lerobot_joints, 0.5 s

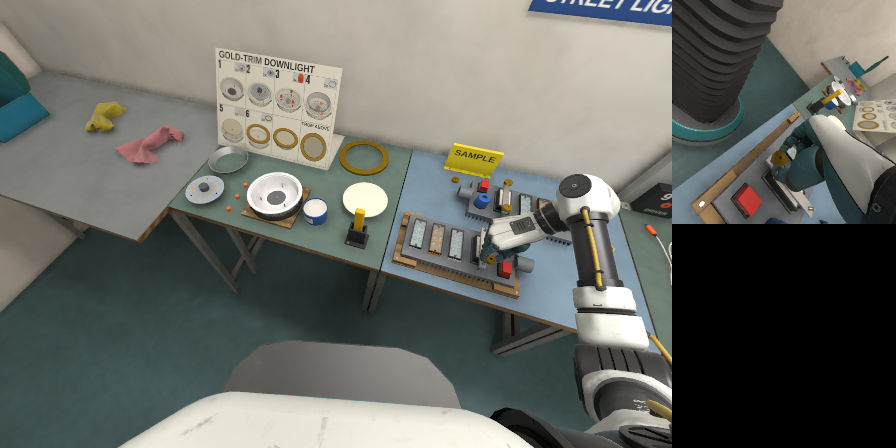R joints 19 38 87 76 -107 -85, 409 -361 104, 1 0 -100, -8 100 0, 10, tips 15 30 124, 15 64 126, 7 45 63, -10 42 56, -22 41 51. Torso joints 437. Base. Camera 65 0 709, 57 4 -82, 7 -100 0
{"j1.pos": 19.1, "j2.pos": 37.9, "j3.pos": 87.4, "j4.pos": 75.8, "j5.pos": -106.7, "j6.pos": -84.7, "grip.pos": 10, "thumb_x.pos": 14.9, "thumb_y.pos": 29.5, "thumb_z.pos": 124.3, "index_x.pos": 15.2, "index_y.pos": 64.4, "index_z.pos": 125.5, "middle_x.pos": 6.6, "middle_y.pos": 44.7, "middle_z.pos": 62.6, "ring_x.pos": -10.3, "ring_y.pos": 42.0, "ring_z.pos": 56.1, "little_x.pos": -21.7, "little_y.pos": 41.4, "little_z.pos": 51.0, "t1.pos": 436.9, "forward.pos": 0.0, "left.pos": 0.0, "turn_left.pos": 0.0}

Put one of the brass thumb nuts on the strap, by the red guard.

{"j1.pos": 19.5, "j2.pos": 36.5, "j3.pos": 86.9, "j4.pos": 74.3, "j5.pos": -107.1, "j6.pos": -85.3, "grip.pos": 0, "thumb_x.pos": 15.9, "thumb_y.pos": 37.8, "thumb_z.pos": 122.4, "index_x.pos": 16.4, "index_y.pos": 56.4, "index_z.pos": 123.4, "middle_x.pos": 6.6, "middle_y.pos": 44.7, "middle_z.pos": 62.6, "ring_x.pos": -10.6, "ring_y.pos": 42.2, "ring_z.pos": 55.7, "little_x.pos": -21.3, "little_y.pos": 41.3, "little_z.pos": 51.0, "t1.pos": 436.9, "forward.pos": -0.1, "left.pos": 0.1, "turn_left.pos": 0.0}
